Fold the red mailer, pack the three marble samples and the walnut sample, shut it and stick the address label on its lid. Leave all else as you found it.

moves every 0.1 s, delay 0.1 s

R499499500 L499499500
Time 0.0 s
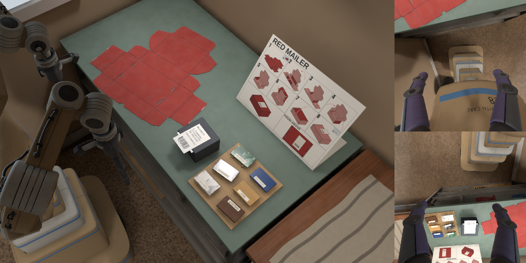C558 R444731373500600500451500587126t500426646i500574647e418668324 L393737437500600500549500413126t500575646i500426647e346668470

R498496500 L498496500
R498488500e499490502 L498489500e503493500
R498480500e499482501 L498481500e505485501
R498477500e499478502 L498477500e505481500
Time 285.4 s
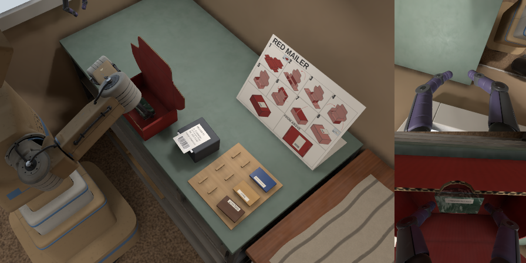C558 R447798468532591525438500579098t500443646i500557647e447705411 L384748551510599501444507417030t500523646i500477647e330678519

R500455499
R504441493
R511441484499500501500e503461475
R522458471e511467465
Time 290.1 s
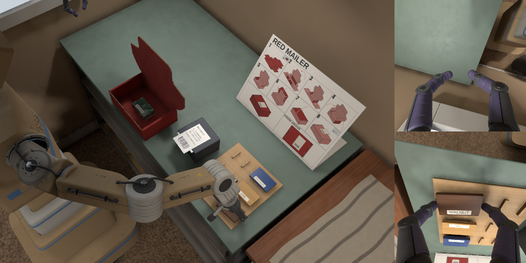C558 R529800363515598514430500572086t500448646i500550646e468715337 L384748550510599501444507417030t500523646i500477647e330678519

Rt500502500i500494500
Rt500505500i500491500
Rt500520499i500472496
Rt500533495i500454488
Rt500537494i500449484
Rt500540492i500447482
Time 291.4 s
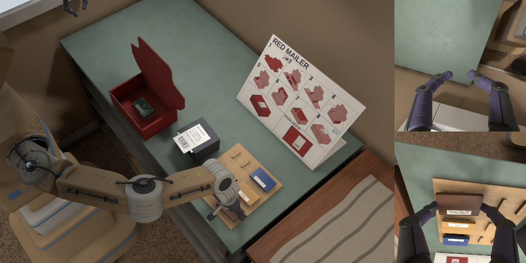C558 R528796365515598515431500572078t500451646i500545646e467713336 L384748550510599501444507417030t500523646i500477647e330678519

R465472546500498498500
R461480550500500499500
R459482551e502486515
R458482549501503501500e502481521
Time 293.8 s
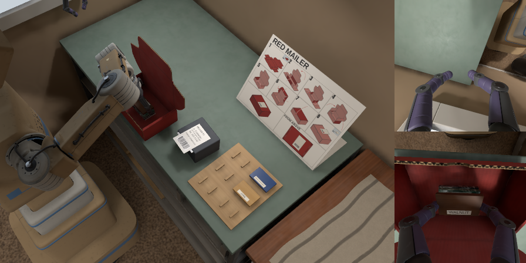C558 R447794469516598513438500578078t500451646i500545646e446704411 L384748551510599501444507417030t500523646i500477647e330678519

hold
hold
hold
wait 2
R501499497
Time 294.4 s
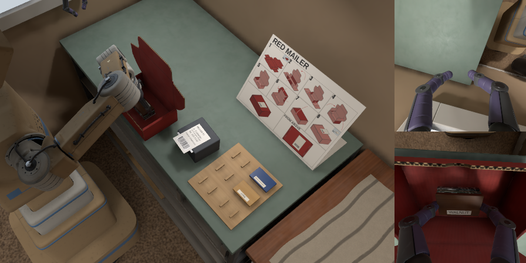C558 R447795469517598513438500578078t500451646i500545646e446704411 L384748551510599501444507417030t500523646i500477647e330678519

R501499496
hold
R500498498
hold
Rt500535494i500451485
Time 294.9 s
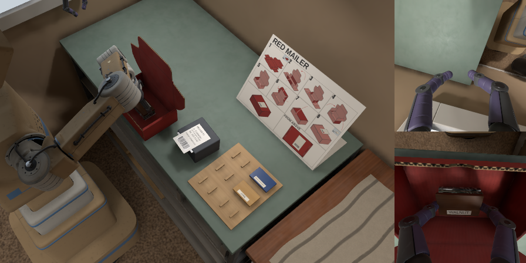C558 R448795468517598513438500578078t500451646i500545646e446704411 L384748551510599501444507417030t500523646i500477647e330678519

Rt500516499i500476497
Rt500499500i500500501
Rt500497500i500502500
Rt500496500i500504500
Rt500493500i500509500
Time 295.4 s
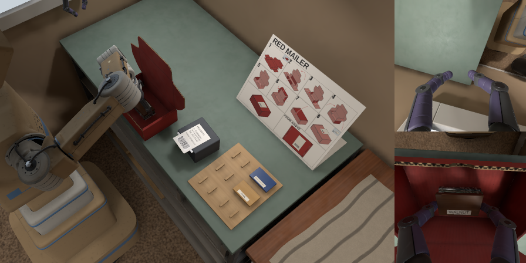C558 R448795468517598513438500578084t500448646i500547647e446704411 L384748551510599501444507417030t500523646i500477647e330678519

Rt500495500
Rt500498500i500505500
Rt500502500
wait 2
R500494499
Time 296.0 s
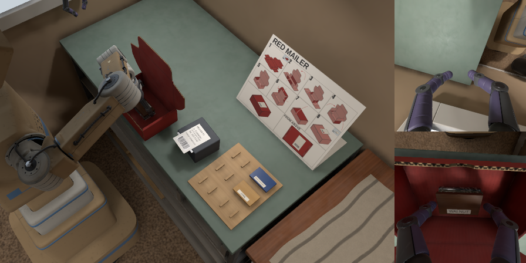C558 R448795468517598513438500578094t500445646i500555647e446704411 L384748551510599501444507417030t500523646i500477647e330678519

R500487498
R498472497
R496457496
R495449495e492468492
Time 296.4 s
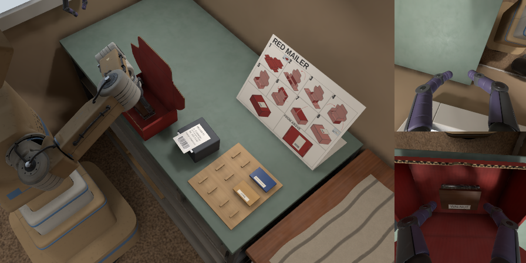C558 R447786468517598513438500578094t500445646i500555647e446697408 L384748551510599501444507417030t500523646i500477647e330678519

R494448494e486462491
R495455495
R496468496
R499483497e492490499
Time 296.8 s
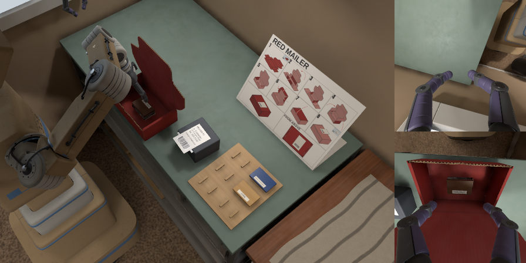C558 R445767466517598513438500578094t500445646i500555647e442684405 L384748551510599501444507417030t500523646i500477647e330678519

R500493498
hold
hold
hold
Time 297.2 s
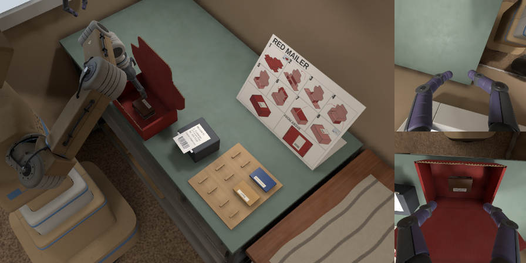C558 R445764466517598513438500578094t500445646i500555647e440683404 L384748551510599501444507417030t500523646i500477647e330679519

hold
B500499499
B498491496
B495477490
B492464485
B490453480
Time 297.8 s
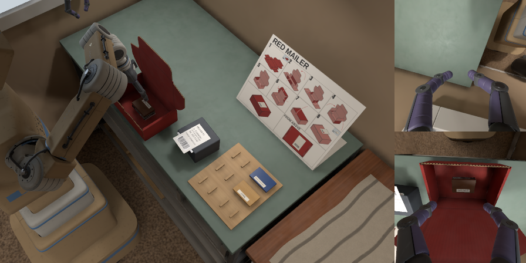C558 R448764461517598512439501579094t500445646i500555647e443683398 L388749547511599500443506418030t500523646i500477647e334679515

B489446477
B488443476
B488445476
B489451478
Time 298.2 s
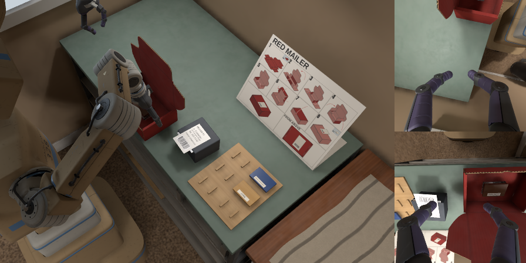C558 R463764433517598512445500583094t500445646i500555647e453683371 L409748522510599500438507422030t500523646i500477647e352678495

B491458482
B494470487
B497485494
hold
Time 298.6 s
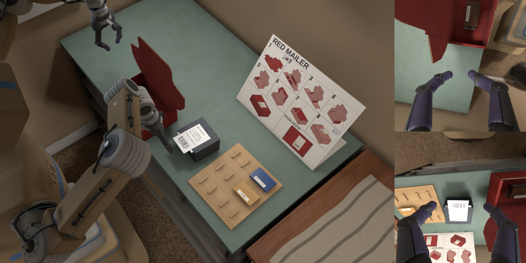C558 R473764410518598511449500586094t500445646i500555647e459683350 L424748502510599500433507426030t500523646i500477647e366679479

hold
hold
R500498497
hold
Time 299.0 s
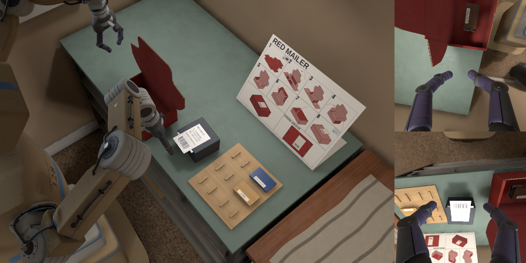C558 R473764409518598510449500586094t500445646i500555647e460683349 L424748502510599499433506426030t500523646i500477647e366679478

hold
hold
R503490509504510512500t500508500i500493499 L498501502493499488500t500499500i500502500
R507481518508520524500t500512500i500489499 L496504505486498476500t500493498i500511497
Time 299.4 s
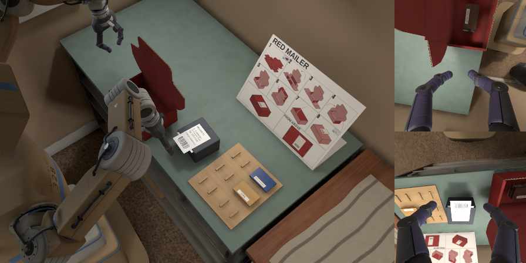C558 R473763410516598511451498587094t500445646i500555647e460683349 L424748501512599498433507426029t500523646i500477647e361680482

R507478523509523529500i500489500 L493507508484497471500t500497500i500503500
R507478522509524529500t500507500i500487500 L493509509484497470500t500492498i500512496
R507479521509524529500i500487500 L493511510483497470500t500502501i500497501
R507479520510524529500t500504500i500488500e497522517 L494513511481497471500
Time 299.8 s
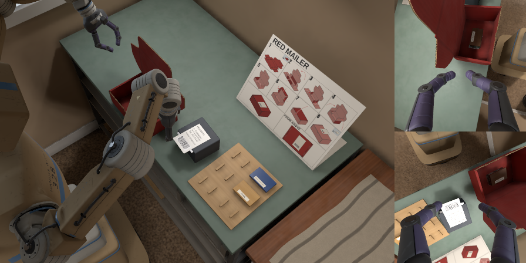C558 R475755419484596522485476596070t500456646i500543646e461688353 L423751504547586480440514421018t500518645i500484646e339694494

R507479520510523528500t500505500i500488500e503523511 L500514514479499473500
R507480520510523529500t500511500i500488500 L506514519478502474500
R506483518508521526500t500512500i500490500 L512512521479504478500
R505485515508520524500t500512500i500495500 L516511520480506482500
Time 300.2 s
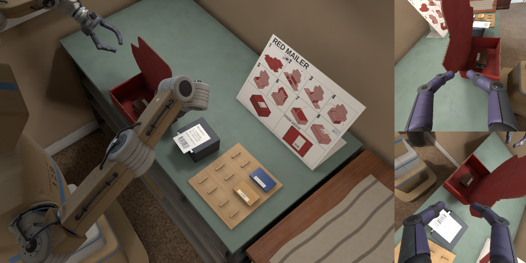C558 R478746430458578545532466588050t500463646i500529646e461697358 L424757511575552459446511416023t500520646i500481646e326713499

R504485515508520523500t500503500i500497500 L515510517483507486500
R504485516508519523500t500511497i500482494e508513496 L512508511487505490500
R502483517508520524500t500502499i500497499e511510493 L509506506490503492500
R502480521509522526500t500515496i500482493e505510498
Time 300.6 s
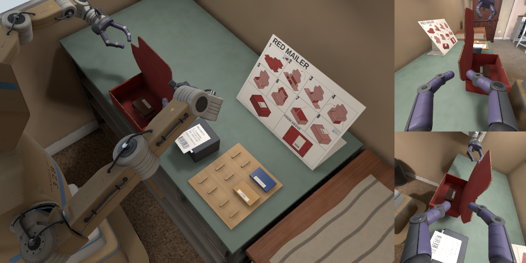C558 R480738440450552569570477567023t500476645i500516644e465705357 L431761519578522442440501420023t500521646i500481646e352731497

R500482524509522526500t500500502i500508503e497508507 L500500496498500498500
R494491523506515519500e492507510
R491499519503508510500e495507507
R494499510502503504500e499506503
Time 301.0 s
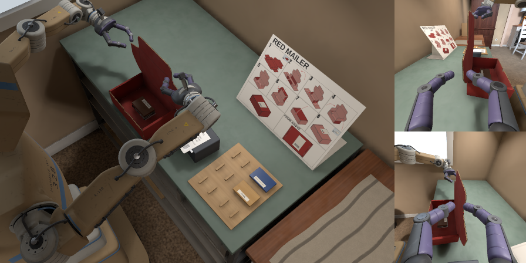C558 R480733450457530585589496546020t500480645i500517645e462707360 L432761519578517440439500420023t500521646i500481646e354733497

Re500504501
hold
L499498496
hold
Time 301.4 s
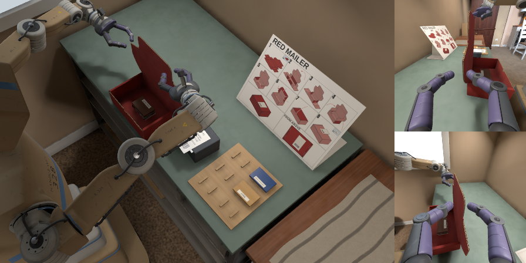C558 R480733453458528587590499544027t500478646i500522647e461707361 L432762519578517440439500420023t500521646i500481646e354733497

hold
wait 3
R497498496
hold
R497499496
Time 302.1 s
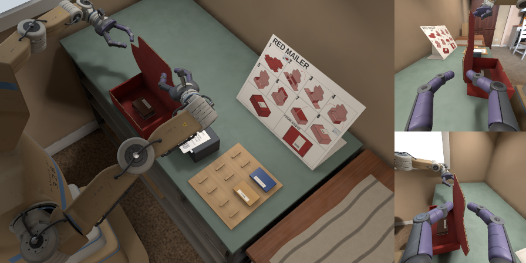C558 R479733453458528587590499544027t500478646i500522647e461707361 L432762520578517440440500420023t500521646i500481646e354733497

hold
hold
R492504512e506513497 L498497495
R486508526e510523495 L498497494
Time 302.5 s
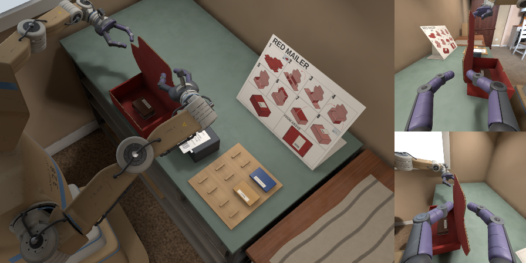C558 R479733453458528587590499544027t500478646i500522647e461708361 L432762519578517440439500420023t500521646i500481646e353732497

R486506524e508521497 L498497495
R489504514e500512502
R493501506e498506503
hold
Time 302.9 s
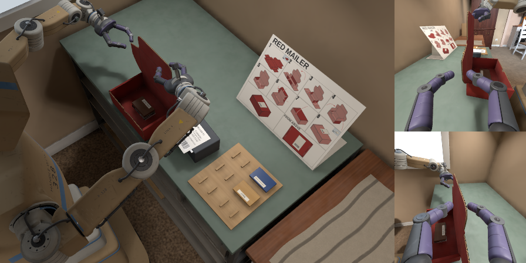C558 R475736463458528586590499544027t500478646i500522647e463713361 L432761519578517440440500420023t500521646i500481646e352732497

hold
hold
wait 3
R497499496
hold
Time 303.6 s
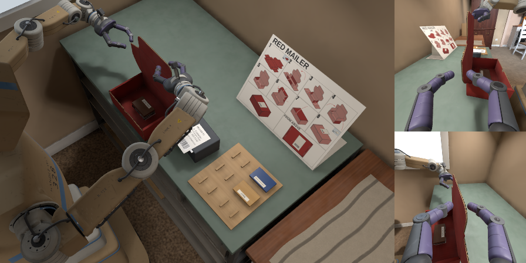C558 R474736464458528587590499544027t500478646i500522647e463714361 L432761519578517440440500420023t500521646i500481646e352732497

hold
R497499496
hold
hold
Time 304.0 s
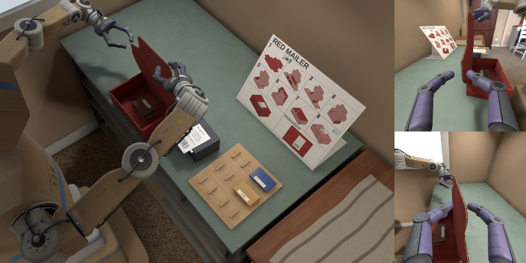C558 R474736464458528587590499544027t500478646i500522647e463714361 L432761519578517440440500420023t500521646i500481646e352732497

Rt500505500i500495500
hold
Rt500505500i500495500
Rt500505500i500495500
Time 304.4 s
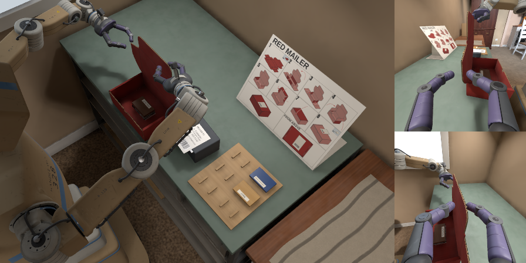C558 R474736464458528587590499544020t500482646i500518647e463714361 L432761519578517440440500420023t500521646i500481646e352732497

Rt500505500i500495500
Rt500505500i500495500
Rt500505500i500495500
Rt500505500i500495500
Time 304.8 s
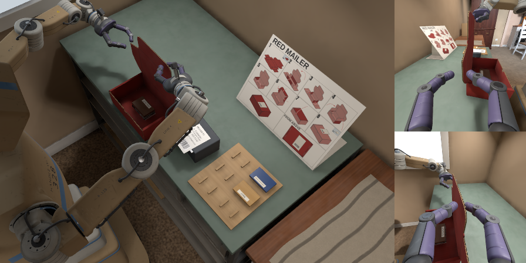C558 R474736464458528587590499544009t500488646i500513647e463714361 L432761519578517440440500420023t500521646i500481646e352732497

Rt500505500i500495500
Rt500505500i500494500
Rt500501499i500498499
Rt500511494i500483491
Rt500522486i500467478
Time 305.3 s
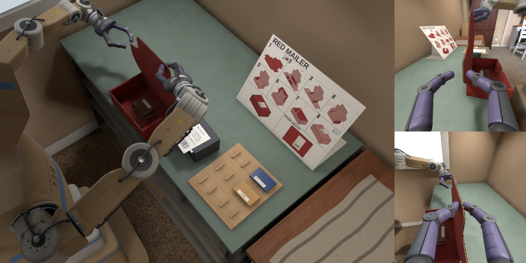C558 R474736464458528587590499544000t500492647i500509648e463714361 L432761519578517440440500420023t500521646i500481646e352732497

Rt500530479i500458467
Rt500529480i500459468
Rt500528482i500459469
Rt500527482
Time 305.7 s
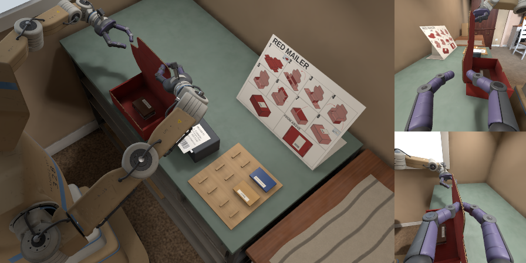C558 R474736464458528587590499544000t500495644i500507646e463714361 L432761519578517440440500420023t500521646i500481646e352732497

R499498495
hold
hold
hold
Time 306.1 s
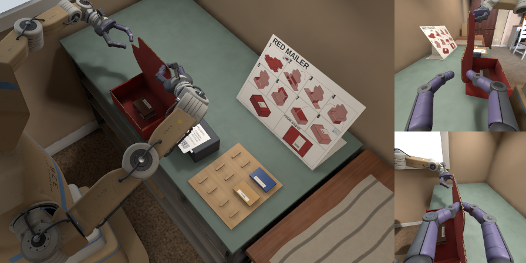C558 R474736463458528587590499544000t500495644i500507646e463714361 L432761519578517440440500420023t500521646i500481646e352732497

hold
Re504504496
Re508506494
R497499496503500495500e512512489
R496500497511500479500e521529478
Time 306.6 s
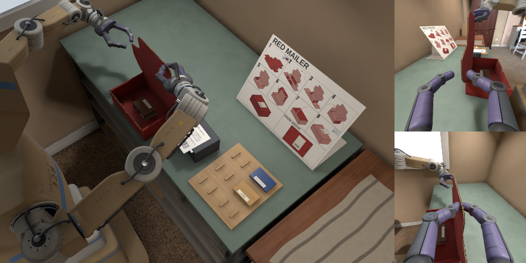C558 R474736464459528587590498544000t500495644i500507646e465715359 L432761519578517440439500420023t500521646i500481646e352732497

R498500496518500463500e523539469
R498503495522500456500
R497507496523500455500
R496514496522500455500
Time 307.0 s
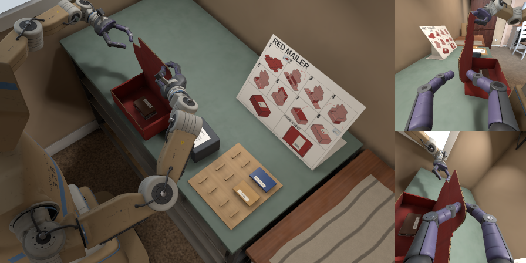C558 R474737463473522594573441535000t500495644i500508646e474730347 L432761519578517440439500420023t500521646i500481646e352732497

R497522497522500454500t500526483i500458467
R498529498522500454500
R499533499522500453500
R499531499522501454500
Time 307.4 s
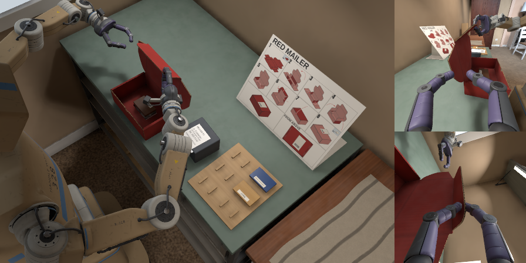C558 R473745463482504598516402507000t500496644i500509646e475744338 L432761519578517440440500420023t500521646i500481646e352732497

R500529499521501456500
R500526499519501460500
R500522499516501466500
R500517499512500475500
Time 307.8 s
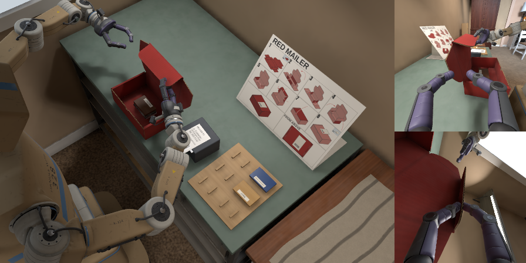C558 R473756463480486597457412479000t500495645i500508645e470754339 L432761519578517440440500420023t500521646i500481646e352732497

R500513499508500483500
R500507499503501491500
R498500498498501503500
R495489495489500522500
